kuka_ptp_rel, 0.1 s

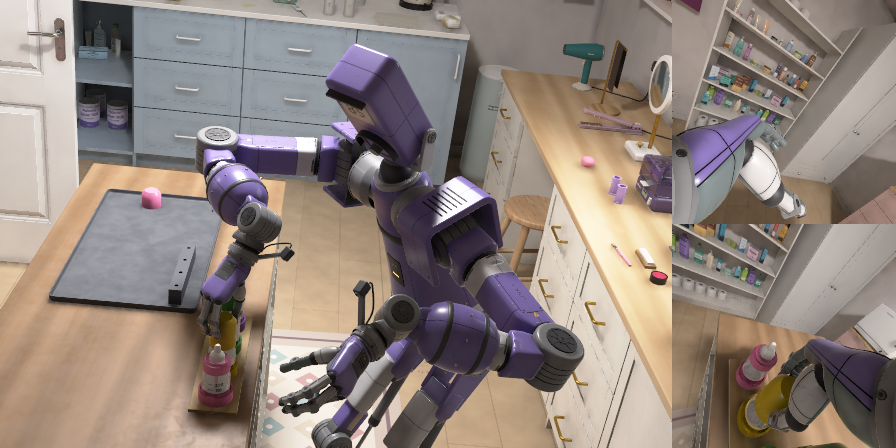R joints 117 30 -97 121 51 -72 77, 464 14 126, 1 1 -100, 93 37 1, 45, tips 13 13 124, 24 72 125, 7 74 124, -10 43 56. L joints 3 73 27 131 26 -57 132, 516 380 257, 82 -40 -42, -43 -90 1, 80, tips 15 0 125, 23 -94 126, 7 -94 125, -10 -40 66. Torso joints 442. Base. Camera 1104 1382 1155, -48 -75 -46, -86 49 10

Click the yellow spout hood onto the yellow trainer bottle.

R: PTP_REL {A1 -0.04, A2 0.04, A3 -0.02, A4 0.08, A5 -0.10, A6 -0.02, A7 0.05}
R: GRIP(30.1)
L: PTP_REL {A1 0.02, A2 0.02, A3 0.06, A4 0.03, A5 0.05, A6 -0.04, A7 -0.01}
L: GRIP(79.9)
